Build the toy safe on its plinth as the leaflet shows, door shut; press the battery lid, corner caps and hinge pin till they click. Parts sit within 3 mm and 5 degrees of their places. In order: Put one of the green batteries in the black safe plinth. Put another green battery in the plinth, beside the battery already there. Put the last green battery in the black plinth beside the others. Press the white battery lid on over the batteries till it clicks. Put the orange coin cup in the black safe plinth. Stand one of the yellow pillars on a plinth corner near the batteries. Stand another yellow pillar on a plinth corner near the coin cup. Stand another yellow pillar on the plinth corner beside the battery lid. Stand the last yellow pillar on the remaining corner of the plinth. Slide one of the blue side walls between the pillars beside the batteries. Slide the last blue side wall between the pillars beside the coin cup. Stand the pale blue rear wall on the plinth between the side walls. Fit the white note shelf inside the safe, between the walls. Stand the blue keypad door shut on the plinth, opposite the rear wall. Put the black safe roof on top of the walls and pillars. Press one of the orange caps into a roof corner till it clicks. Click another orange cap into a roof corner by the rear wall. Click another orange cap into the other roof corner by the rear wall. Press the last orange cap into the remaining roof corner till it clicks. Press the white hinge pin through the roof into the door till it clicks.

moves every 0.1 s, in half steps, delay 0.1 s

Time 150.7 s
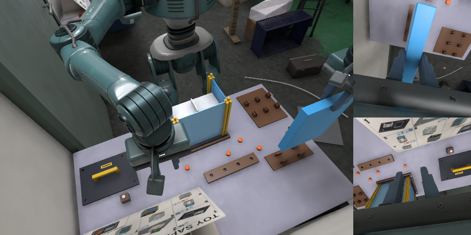C555 R484615293499600500405499470031e436571351 L588611334500600501464499593025e599563407

L474388511
L454400524e489448510
L432418534e495452516
L414442543e499462516
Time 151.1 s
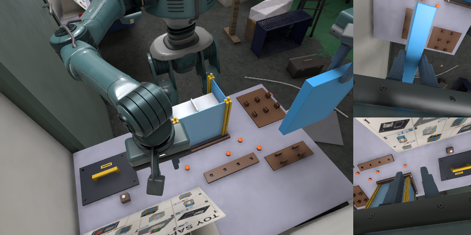C555 R484615293499600500405499470031e436571351 L579590338501600500464500593025e596553409

L404464549
L398476552500500500500
L395482553
L395486553
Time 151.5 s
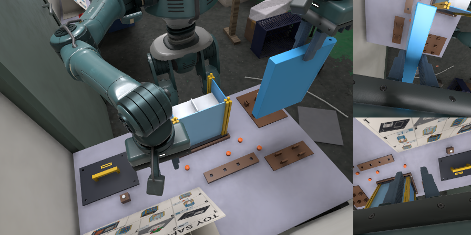C555 R484615293499600500405499470031e436571351 L558584348501600500464501593025e596548411

L393486554e478478496
L395486553e470476493
L395486553e463476489
L394488552e457478486
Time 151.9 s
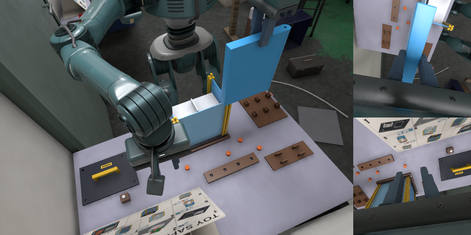C555 R484615293499600500405499470031e436571351 L536582360501600500464501593025e590544409

L394486552e451476487
L395486553e444476488
L395486553e440476488
L400490551e438478489
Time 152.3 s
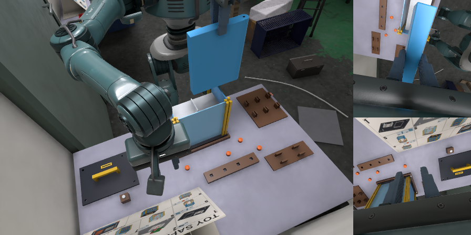C555 R484615293499600500405499470031e436571351 L514579371501600500464501593025e578539406

L409498546e439482491
L429520536e454494490
L450538525e471506488
L475544513e487514488
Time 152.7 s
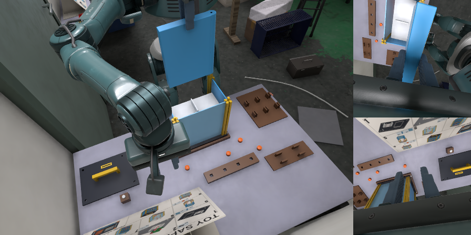C555 R484615294499600500405499470031e436571351 L498583379501600500464501593025e568537404

L491538505e498514492
L498522501
hold
hold
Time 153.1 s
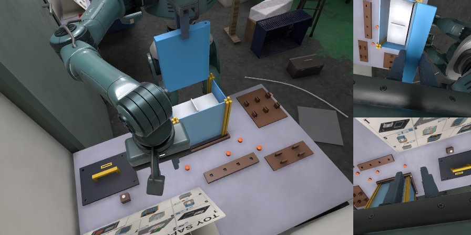C555 R484615293499600500405499470031e436571351 L497588379501600500464500593025e568539403

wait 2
L500502500
L498506501500502500500
L498510501
L500512500
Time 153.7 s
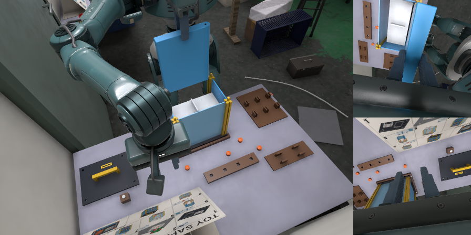C555 R484615293499600500405499470031e436571351 L496590379501600500465500594025e568540402

L501514502
L501514502
hold
hold
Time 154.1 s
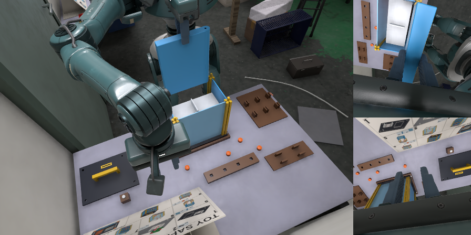C555 R484615293499600500405499470031e436571351 L497593380501600500465500594025e568541402

hold
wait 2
L500512500
L500528500
L500546500
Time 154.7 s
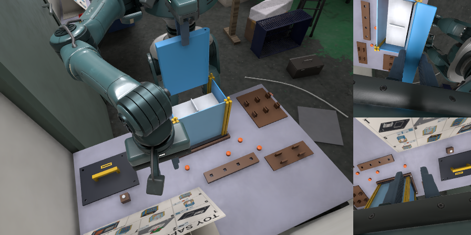C555 R484615293499600500405499470031e436571351 L497595379501600500465501594025e568542401

L501558502e504520491
L501574502e503528487
L500588500e501536484
L500596500e498542483
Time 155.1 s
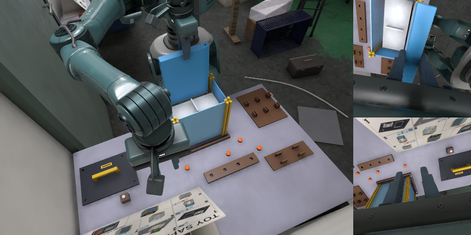C555 R484615294499600499405499470031e436571351 L497611380500600500465500594025e569548398

L500596500e496542484
L500592500e492542484
L500586500e493540486
L501566502
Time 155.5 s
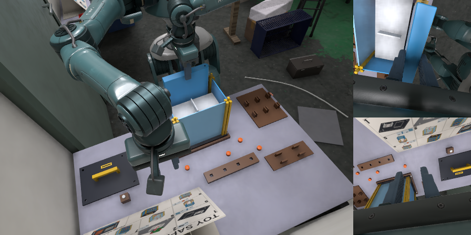C555 R484615293499600499405499470031e436571351 L497631379501600500465500594025e568557395

L501542502
L500518500
hold
hold
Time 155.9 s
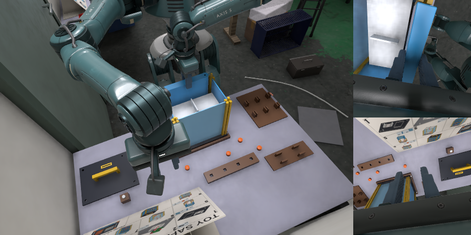C555 R484615293499600500405499470031e436571351 L497637380501600500465500594025e567561394

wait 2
L500498500
L500500500
hold
L500502500
L500506500
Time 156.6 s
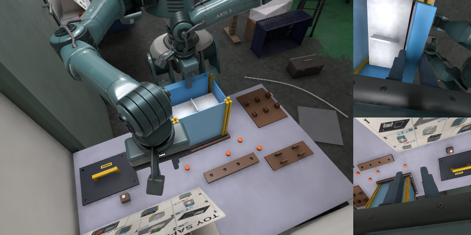C555 R484615293499600500405499470031e436571351 L497637380501600500465500594025e567561394

L500508500
hold
hold
hold
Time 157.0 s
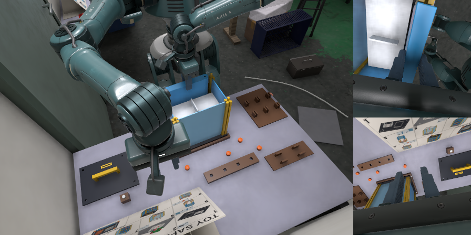C555 R484615293499600500405499470031e436571351 L497638380500600500465500594025e567562394

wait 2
L500508500
L500516500
L500518500
L500512500500498500500
L500506500
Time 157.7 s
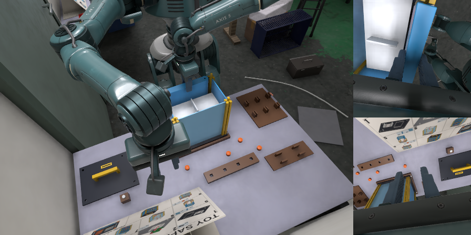C555 R484615293499600500405499470031e436571351 L497642380500600500465500594025e567563393

hold
hold
L500504500500500500515
hold
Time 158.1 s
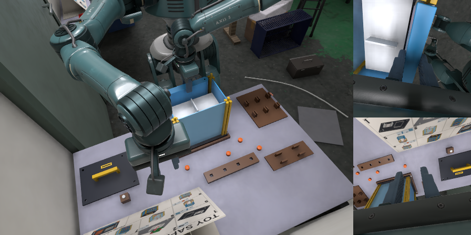C555 R484615294499600499405499470031e436571351 L497642380500600500465500594027e567564393

hold
L500500500
R495506503500496500503 L500492500
R483516506500488500500 L500476500
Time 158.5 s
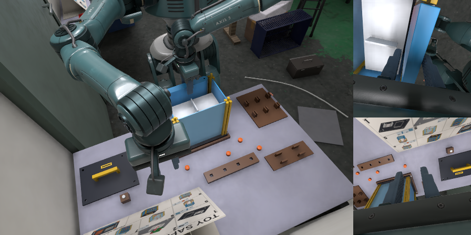C555 R483616294499600500405499469034e436571351 L497642380500600500465500594040e567564393

R463532512500476500500 L500454500
R443550520500462500500 L500434500e503460510
R429564527500454500500 L500432500
R421570531500448500500 L504442498499498498500
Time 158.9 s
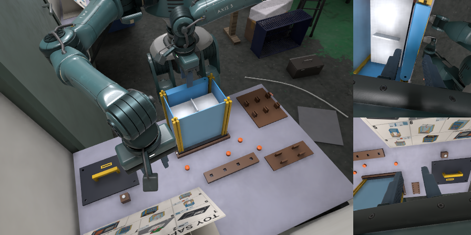C555 R473625298499600499415499447034e423576353 L497630380500600500465500594040e568557395

R420572532500446500500 L523466493500486500500
R421572531500446500500 L552494483500466500500
R421572531500446500500 L581514474500450500500
R421572529503446501500 L599522470500440500500
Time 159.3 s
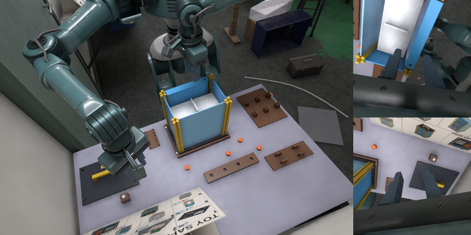C555 R456641304500600499443499418034e406582361 L506627376500600500445501584040e576555398

R419572530503448501500 L607524468500436500500e579504532
R420572532500446500500 L609524467500434500500e572500535
R420572532500446500500 L611522466500432500500e568502537
R421572529500446500500 L609522467500432500500e564508537
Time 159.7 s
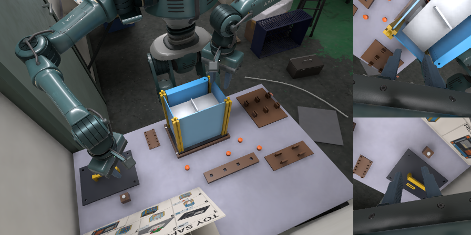C555 R439656311499600500479500402034e395586369 L529632370500600500413500549040e592556405

R421572529500446500500 L611524466500434500500e557512536
R419572530500446500500 L610524464500434500500e549512535
R423568530500448500500 L603522468500436500500
R430564526500452500500 L592520474501442497500
